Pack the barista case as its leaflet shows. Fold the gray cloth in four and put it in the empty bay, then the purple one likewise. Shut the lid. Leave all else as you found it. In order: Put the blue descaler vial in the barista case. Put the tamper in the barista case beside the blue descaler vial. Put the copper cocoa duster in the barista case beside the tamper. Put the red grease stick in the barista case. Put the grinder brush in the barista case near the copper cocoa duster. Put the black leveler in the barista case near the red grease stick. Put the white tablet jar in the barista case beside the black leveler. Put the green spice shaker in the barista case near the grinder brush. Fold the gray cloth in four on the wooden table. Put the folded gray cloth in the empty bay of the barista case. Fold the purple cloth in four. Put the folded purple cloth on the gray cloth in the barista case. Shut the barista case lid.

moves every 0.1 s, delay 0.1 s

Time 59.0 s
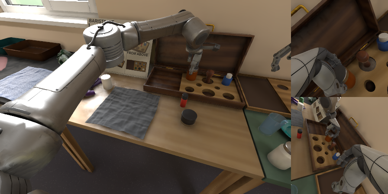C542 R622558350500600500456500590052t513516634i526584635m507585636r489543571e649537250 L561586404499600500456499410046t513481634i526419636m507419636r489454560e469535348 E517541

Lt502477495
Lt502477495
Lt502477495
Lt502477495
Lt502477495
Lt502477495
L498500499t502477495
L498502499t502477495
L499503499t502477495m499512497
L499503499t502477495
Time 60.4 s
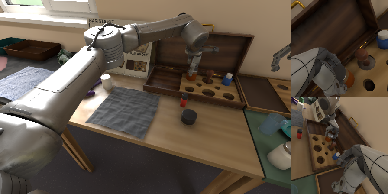C542 R622558350500600500456500590052t513516634i526584635m507585636r489543571e649537250 L561589404499600500456499410046t513481634i526419636m507419636r489454560e469536348 E517541

Lt502477495
Lt502476495
Lt502476495
Lt502476495
Lt501486498i499508499m500507498
Lt500498500i500501500m500501500
Lt500501500i500499500m500499500
L498500499
Li500499500m500499500
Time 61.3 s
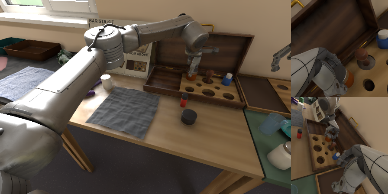C542 R622558350500600500456500590052t513516634i526584635m507585636r489543571e649537251 L561590404499600500456500410050t513483634i526417636m507418636r489454560e469536348 E517541

Lt500501500i500499500m500499500
Lt499504500i500496500m500496500
Lt499507500i499493500m500492500r500502504
Li499493500m500492500r500501506
Lr500500507
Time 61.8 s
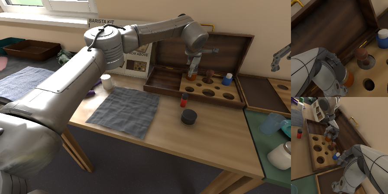C542 R622558350500600500456500590052t513516634i526584635m507585636r489543571e649537250 L561590404499600500456499410058t512487634i526413636m507413636r489455561e469536348 E517541

Lt500501500r500501506
Lr500501505
Lr500501503
Lt500499500
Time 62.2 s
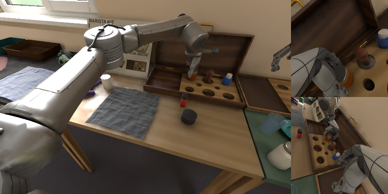C542 R622558350500600500456500590052t513516634i526584635m507585636r489543571e649537250 L561590404499600500456499410066t512491634i525409636m507408636r489456570e469536348 E517541

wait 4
L499498499
L499494499
L499489499
L499482499
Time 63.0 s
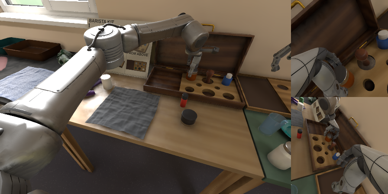C542 R622558350500600500456500590052t513516634i526584635m507585636r489543571e649537250 L561589404499600500456499410066t512490634i525409636m507408636r489456571e469536348 E517541

L499475499
L498468499
L497465499
L494464499500499500500
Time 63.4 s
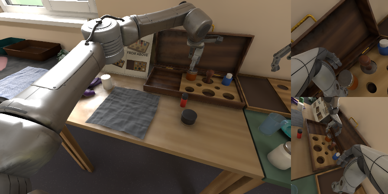C542 R622558350500600500456500590052t513516634i526584635m507585636r489543571e649537250 L561578404500600500456500410066t512490634i525409636m507408636r489456571e469531347 E517541

L487469498m500501500
L477476496500498500500
L466484495500496500500t500499500
L454492494500495500500t500493500i500503500m500503499
